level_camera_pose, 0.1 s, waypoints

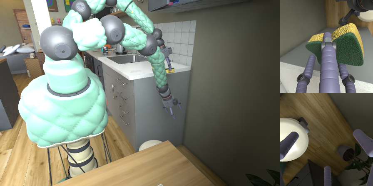R 239 557 946, 41 90 15, 85 -43 30, 102. L 195 251 1043, 37 93 7, -61 30 -73, 52. Camera 1227, -1 38 92, 100 2 0
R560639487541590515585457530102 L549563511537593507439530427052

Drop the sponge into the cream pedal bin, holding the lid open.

R560655487540590515585457530102 L549578511537593507439530427051
